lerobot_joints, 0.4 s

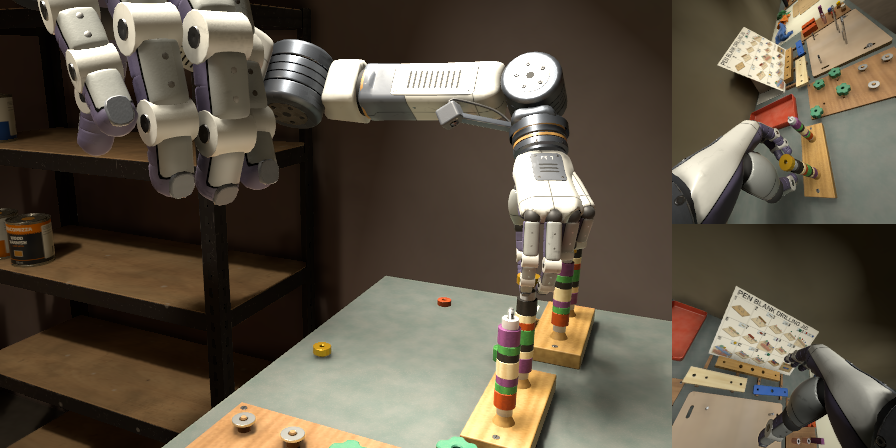R joints 79 6 -67 80 -140 94 -118, 633 54 355, 0 0 -100, 100 0 0, 96, tips 15 -12 123, 21 106 124, 4 106 125, -13 107 122, -28 104 102. L joints 30 57 -14 59 89 -77 -69, 537 543 152, -1 1 -100, -69 73 2, 26, tips 16 -27 124, 24 -68 125, 6 -68 124, -10 -43 56, -22 -41 51. Torso joints 854. Camera 870 -72 387, -70 67 -25, 69 72 0
{"right_j1.pos": 79.0, "right_j2.pos": 5.6, "right_j3.pos": -66.5, "right_j4.pos": 80.2, "right_j5.pos": -139.8, "right_j6.pos": 94.1, "right_j7.pos": -117.7, "right_grip.pos": 100, "right_thumb_x.pos": 15.0, "right_thumb_y.pos": -12.0, "right_thumb_z.pos": 123.1, "right_index_x.pos": 21.1, "right_index_y.pos": 105.6, "right_index_z.pos": 124.2, "right_middle_x.pos": 4.0, "right_middle_y.pos": 106.3, "right_middle_z.pos": 125.3, "right_ring_x.pos": -12.5, "right_ring_y.pos": 106.7, "right_ring_z.pos": 121.6, "right_little_x.pos": -28.1, "right_little_y.pos": 104.4, "right_little_z.pos": 102.2, "left_j1.pos": 30.1, "left_j2.pos": 57.3, "left_j3.pos": -14.0, "left_j4.pos": 59.0, "left_j5.pos": 89.3, "left_j6.pos": -77.1, "left_j7.pos": -68.9, "left_grip.pos": 27, "left_thumb_x.pos": 15.5, "left_thumb_y.pos": -26.7, "left_thumb_z.pos": 124.0, "left_index_x.pos": 24.2, "left_index_y.pos": -68.2, "left_index_z.pos": 125.0, "left_middle_x.pos": 6.5, "left_middle_y.pos": -67.8, "left_middle_z.pos": 124.5, "left_ring_x.pos": -9.9, "left_ring_y.pos": -42.6, "left_ring_z.pos": 56.4, "left_little_x.pos": -21.8, "left_little_y.pos": -41.5, "left_little_z.pos": 51.5, "t1.pos": 854.5}

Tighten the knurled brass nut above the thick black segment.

{"right_j1.pos": 79.0, "right_j2.pos": 5.5, "right_j3.pos": -66.6, "right_j4.pos": 80.1, "right_j5.pos": -139.8, "right_j6.pos": 94.0, "right_j7.pos": -117.8, "right_grip.pos": 100, "right_thumb_x.pos": 14.9, "right_thumb_y.pos": -12.0, "right_thumb_z.pos": 123.1, "right_index_x.pos": 21.1, "right_index_y.pos": 105.6, "right_index_z.pos": 124.3, "right_middle_x.pos": 3.9, "right_middle_y.pos": 106.3, "right_middle_z.pos": 125.3, "right_ring_x.pos": -12.6, "right_ring_y.pos": 106.7, "right_ring_z.pos": 121.6, "right_little_x.pos": -28.1, "right_little_y.pos": 104.3, "right_little_z.pos": 102.2, "left_j1.pos": 8.4, "left_j2.pos": 58.8, "left_j3.pos": -1.3, "left_j4.pos": 84.9, "left_j5.pos": 60.8, "left_j6.pos": -57.9, "left_j7.pos": -3.8, "left_grip.pos": 30, "left_thumb_x.pos": 15.5, "left_thumb_y.pos": -25.5, "left_thumb_z.pos": 124.0, "left_index_x.pos": 24.1, "left_index_y.pos": -68.1, "left_index_z.pos": 125.0, "left_middle_x.pos": 6.4, "left_middle_y.pos": -68.1, "left_middle_z.pos": 124.5, "left_ring_x.pos": -9.9, "left_ring_y.pos": -40.8, "left_ring_z.pos": 62.1, "left_little_x.pos": -21.8, "left_little_y.pos": -40.2, "left_little_z.pos": 54.8, "t1.pos": 854.7}
